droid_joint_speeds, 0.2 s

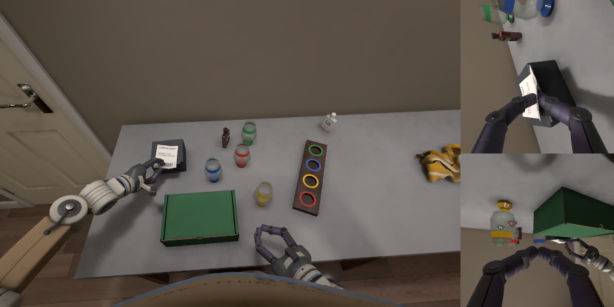R joints -25 29 -58 115 36 -14 -87, 249 -104 995, 79 40 -47, -43 90 4, 0, tips 0 -7 146, 0 7 146. L joints 11 24 -25 75 -21 -12 23, 503 209 953, 72 -43 -55, -47 29 -84, 0, tips 0 6 145, 0 -7 146. Torso joints 726. Base. Head -4 54. Camera 85 -4 1586, 58 -4 -81, -7 -100 0

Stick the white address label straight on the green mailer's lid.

[0.63, 0.50, 0.09, 0.11, -0.93, -0.37, 0.71, 1.00, 0.000, 0.000, 0.000, 0.000, 0.000, 0.000, -0.18, 0.17, 0.11, 0.63, -0.10, -0.35, 0.23, 1.00, 0.000, 0.000, 0.000, 0.000, 0.000, 0.000, 0.000, 0.000, 0.000, 0.00, 0.00, 0.00]
